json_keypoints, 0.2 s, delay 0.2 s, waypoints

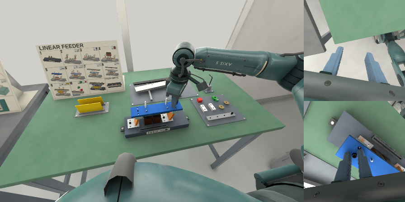R 429 -178 132, -1 -1 -100, -77 64 0, 14. L 329 413 233, 1 0 -100, -43 -90 -1, 45. Base. Head -11 45. Camera 109 -16 491, 69 -14 -71, -19 -98 0
{"right": {"points": [430.5, -177.6, 252.2, 442.6, -189.5, 132.1, 416.2, -167.3, 132.2]}, "left": {"points": [327.5, 413.0, 352.9, 314.7, 384.0, 232.6, 343.0, 443.0, 233.1]}, "base": [0.0, 0.0, 0.000], "head": [-0.194, 0.786]}

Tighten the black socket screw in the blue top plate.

{"right": {"points": [431.1, -177.8, 253.1, 437.4, -185.0, 133.0, 422.2, -172.0, 133.1]}, "left": {"points": [327.6, 413.3, 352.9, 314.5, 384.1, 232.7, 343.5, 442.7, 233.1]}, "base": [-0.1, 0.5, 0.000], "head": [-0.191, 0.784]}
